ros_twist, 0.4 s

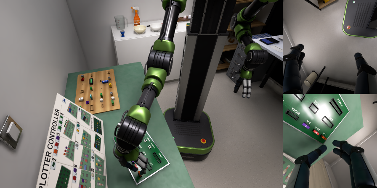R 722 -341 942, 11 34 -93, 7 94 35, 15, tips 0 -17 146, 12 15 147, -12 15 147. L 164 221 893, 37 0 -93, -93 0 -37, 126, tips 0 75 145, 12 -74 147, -12 -74 147. Base. Camera 970 -267 1594, -71 -12 -69, -13 99 -4

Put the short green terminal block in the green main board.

right_twist: {linear: {x: -0.018, y: -0.015, z: 0.024}, angular: {x: -0.02, y: -0.02, z: 0.00}}
right_gripper: {position: 0.018}
right_thumb: {thumb_x: 0.000, thumb_y: -0.008, thumb_z: 0.000}
right_index: {index_x: 0.000, index_y: 0.008, index_z: 0.000}
right_middle: {middle_x: 0.000, middle_y: 0.007, middle_z: 0.000}
left_twist: {linear: {x: 0.000, y: 0.000, z: 0.000}, angular: {x: 0.00, y: 0.00, z: 0.00}}
left_gripper: {position: 0.126}
left_thumb: {thumb_x: 0.000, thumb_y: 0.000, thumb_z: 0.000}
left_index: {index_x: 0.000, index_y: 0.000, index_z: 0.000}
left_middle: {middle_x: 0.000, middle_y: 0.000, middle_z: 0.000}
cmd_vel: {linear: {x: 0.000, y: 0.000}, angular: {z: 0.000}}
